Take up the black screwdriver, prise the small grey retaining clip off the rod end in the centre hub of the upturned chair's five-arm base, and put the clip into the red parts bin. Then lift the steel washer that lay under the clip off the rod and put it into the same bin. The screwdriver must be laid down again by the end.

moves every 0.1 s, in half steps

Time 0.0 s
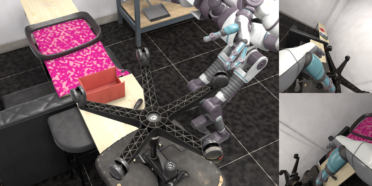C545 R488710641500533405404526509119t521486652i530630654m506630655e491768766 L568691493417547470457479588119t521513652i530370654m506370654e699712510

hold
R500496500 L500496500
R502488501e504484505 L502488501e498494496
R502476501e507470510 L502476501e496484495
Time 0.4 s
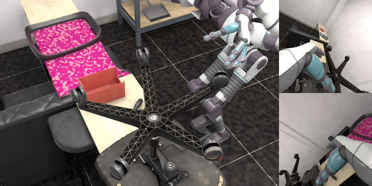C545 R488709641500533405404526509119t521486652i530630654m506630655e491767766 L568690493417547470457479588119t521513652i530370654m506370654e699711510

R502462501e509458511 L502464501e498472496
R502454501e505454504 L503454500e500460500
R502448501499500502500e502450501 L502446501499500502500e502452504
R502452501e503454500 L502452501e502456504
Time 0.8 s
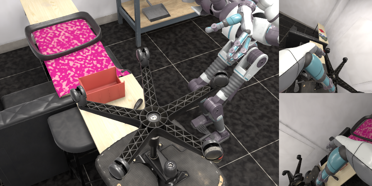C545 R488700641500532405404525508119t521486652i530630654m506630655e492758768 L568681493416546470457479588119t521513652i530370654m506370654e699703510

R502460501e505458504 L502462501e502462501
R500460500e505458504 L502462501e503462500
R500460500e506458505 L500460500e503460500
R500458500e506456502 L500456500e503456502
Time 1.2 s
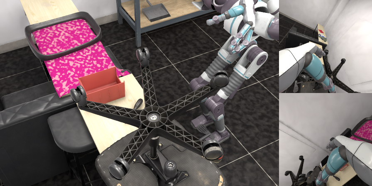C545 R489690641500532405403525508119t521486652i530630654m506630655e493749768 L569671494416546470457479588119t521513652i530370654m506370654e700695510

R502460501e506458502 L502458501e503456502
R502460501e509458504 L502460501e506456502
R502452501e509452504 L502454501e505452504
R500454500e510452507 L503454500e505452504
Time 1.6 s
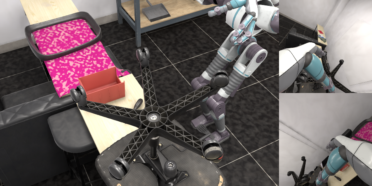C545 R489681642500532405403525508119t521486652i530630654m506630655e495740769 L569662494416546470457479588119t521513652i530370654m506370654e701685511

R500458500e510454507 L503458500e506454505
R502462501e513458507 L502462501499500502500e508456503
R502456501e514454508 L499458502e508450503
R502454501499500502500e516450509 L502452501e508444506
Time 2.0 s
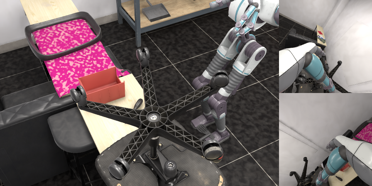C545 R489672642500532405403525508119t521486652i530630654m506630655e497730770 L569653494416545470457479588119t521513652i530370654m506370654e702675512

R502458501e516454509 L502458501e508446506
R502460501e515456506 L502460501e508446506
R500460500e517454507 L498460499e510442507
R497464498e520454510 L497464498e510440507
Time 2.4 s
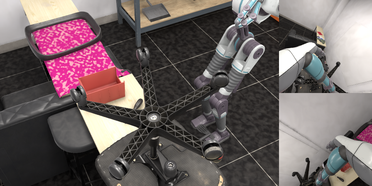C545 R489663642500532405403524508119t521486652i530630654m506630655e500721772 L569644494416545470457479588119t521513652i530370654m506370654e704663513

R494476498501500498500e527460514 L494474498501500498500e508444506
R494488498e524470515 L494486498e506456502
R494502498502502497500e514486508 L492500497501500498500e500478497
Re502498501 L495508496
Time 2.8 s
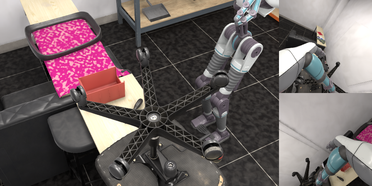C545 R488662641500533406404526509119t521486652i530630654m506630655e505715774 L568643494417547470457479588119t521513652i530370654m506370654e705654514

L497502498
R500496500
hold
L503498502500502500500t500499500i500501500m500501500
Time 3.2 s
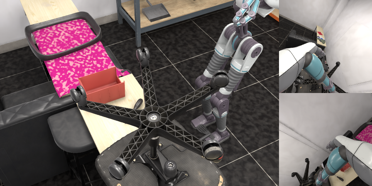C545 R488662641500533406404526509119t521486652i530630654m506630655e505715774 L567643493417547470457479588119t521513652i530370654m506370654e704654514

L491514506499514494500t500496501i500504501m500505500
L474534508499526487500t500492501i500507501m500508500
R498500496 L467546508499534484500t500490501i500510501m500510500
L467548511499536484500t500489500i500510500m500511500
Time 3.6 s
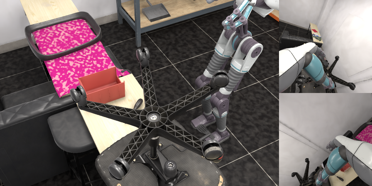C545 R488662641500533406404526509119t521486652i530630654m506630655e505715774 L563650496417554486473483595103t522504653i530381655m506380654e703661510

L471550513497536483500t500490500i500510500m500511500
L474550516496536485500t500490500i500510500m500511500
L474550518496538485500t500490500i500510500m500511500
L473554517498536486500t500489500i500511500m500511500
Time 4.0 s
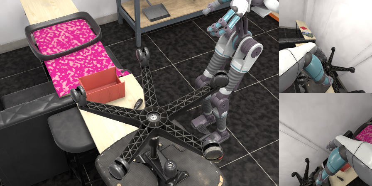C545 R488662641500533406404526509119t521486652i530630654m506630655e505715774 L558660500422562503493487599080t522493653i530392655m506392654e700674504

L474556516496536485500t500489500i500510500m500511500
L474560518496536485500t500490500i500511500m500511500
L475562521496536485500t500491500i500505500m500505500
Re500498500 L477564525496536485500t500498500i500505500m500504500e454586474
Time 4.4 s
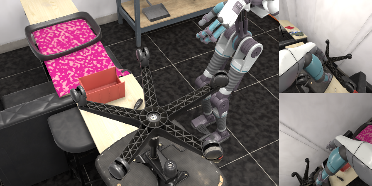C545 R488662641500533406404526509119t521486652i530630654m506630655e505715774 L552675505434571522521489597054t522479653i530404655m506405654e693690498

L478568526495536484500t500498500m500502500e460576481
L480572528495536484500i500503500e459576485
L481572530493536485500t500490499i500507499m500504499
L480576535493536485500t500499500i500500499m500501500
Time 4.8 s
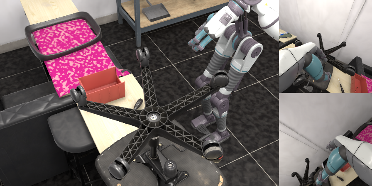C545 R488662641500533406404526509119t521486652i530630654m506630655e505714774 L549690512449579534544490589045t522474653i530410654m506408654e684706495

L482582539491536486500t499500500i500498500
L485584541491534486500t500503500
L486588547491534486500m500499500
L485590548491536486500
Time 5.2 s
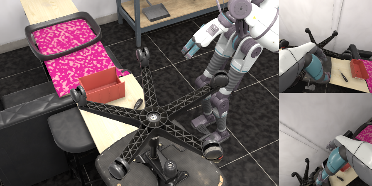C545 R488662641500533406404526509119t521486652i530630654m506630655e505714774 L546706520465585539562490578049t521477653i530407655m506408654e681712495

L485594551488536486500
L486596554487534488500
L485598558485534489500
L485598558487534491500
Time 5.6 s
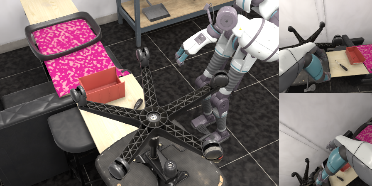C545 R488662641500533406404526509119t521486652i530630654m506630655e505714774 L544729533485592536581491558049t522477653i530407655m506407654e676720495

L484598560486534492500
L481598560483534493500
L477598562482534494500
L474598560484534495500
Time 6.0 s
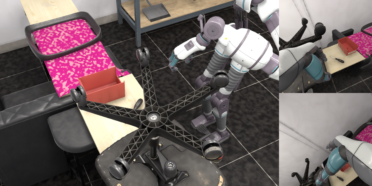C545 R488662641500533406404526509119t521486652i530630654m506630655e505714774 L540749545497596527592492538049t522477653i530407655m506407654e667733496

L471596558482534497500
L467592555481534499500
L464588553480534500500
L461586551480534503500
